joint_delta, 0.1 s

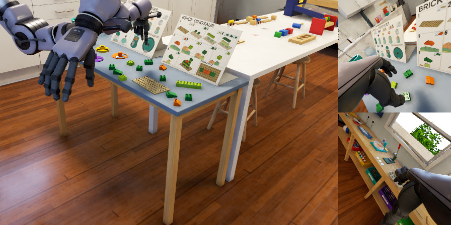R joints 40 -4 75 -51 -107 67, 574 -363 346, -3 -14 -99, 9 -99 13, 96, tips 15 -12 123, 26 105 124, 5 106 125, -16 106 122, -40 102 103. L joints -26 50 115 19 -109 144, 249 566 175, 7 5 -100, 59 -81 0, 60, tips 15 -12 125, 24 -87 126, 5 -87 125, -11 -40 65, -27 -38 59. Torso joints 621. Base. Camera 1041 -899 677, -34 80 -49, 90 42 6

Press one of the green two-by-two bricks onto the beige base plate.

R500500501500500500500t500500500 L434463558459494530505t500506500i500500500m500499500r500500501l500499501 B500500500
